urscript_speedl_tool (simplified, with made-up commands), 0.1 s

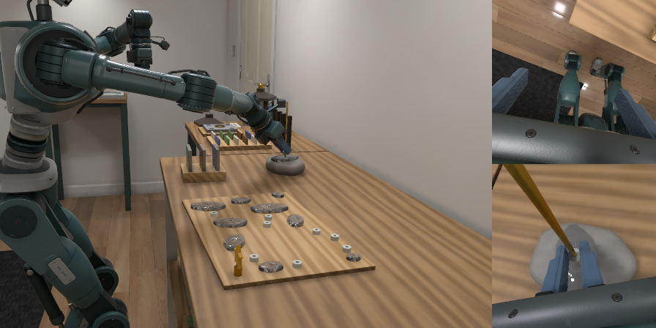R 130 318 1427, 59 71 39, 55 0 -83, 15. L -336 136 1519, 0 100 0, 40 0 -92, 110. Base. Camera 387, 0 25 97, 100 -2 0

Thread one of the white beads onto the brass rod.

right: speedl(in_tool([-0.021, 0.001, 0.022, 0.00, 0.00, 0.00]), a=5)
right: rq_move(254)
left: speedl(in_tool([0.000, 0.000, 0.000, 0.00, 0.00, 0.00]), a=5)
left: rq_move(0)
set_base([0.000, 0.000, 0.00])
